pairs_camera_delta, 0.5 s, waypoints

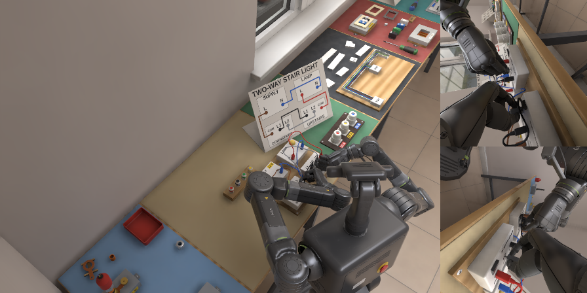R 423 69 1622, -64 -5 77, -60 66 -45, 0, tips 14 36 124, 16 57 125, 7 45 62, -11 43 56, -22 42 51. L 341 147 1562, -74 10 67, -37 76 -53, 0, tips 13 -38 124, 16 -59 125, 7 -45 63, -10 -43 56, -22 -42 51. Base. Camera 1379, -3 -63 -78

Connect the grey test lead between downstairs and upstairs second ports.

R: position x=+0 y=+1 z=+2 rotation rx=-0.2 ry=+0.2 rz=-0.2 grip=-1 thumb thumb_x=+5 thumb_y=+17 thumb_z=-6 index index_x=+3 index_y=-17 index_z=-7 middle middle_x=+0 middle_y=+0 middle_z=+0 ring ring_x=+0 ring_y=+0 ring_z=+0 little little_x=+0 little_y=+0 little_z=+0 | L: position x=-1 y=-12 z=-14 rotation rx=-0.2 ry=+0.0 rz=+0.0 grip=+1 thumb thumb_x=+3 thumb_y=-17 thumb_z=-6 index index_x=+3 index_y=+17 index_z=-6 ring ring_x=+0 ring_y=+0 ring_z=+0 little little_x=+1 little_y=+1 little_z=+1 | base forward=+0 left=+0 turn_left=+0.0
